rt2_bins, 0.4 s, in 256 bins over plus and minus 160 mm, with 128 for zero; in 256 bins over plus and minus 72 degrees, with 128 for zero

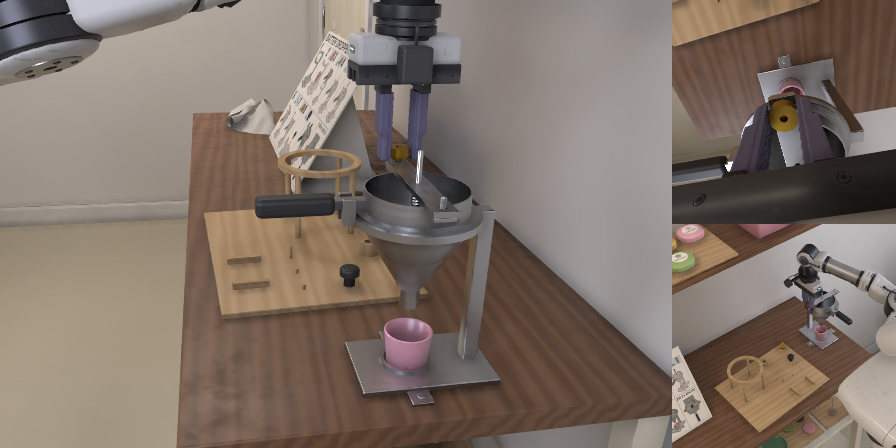R 766 -175 237, 0 -1 -100, 100 1 0, 23. Camera 554 -842 429, 19 90 -38, 98 -20 2

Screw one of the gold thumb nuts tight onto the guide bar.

0 128 128 128 129 128 44 255
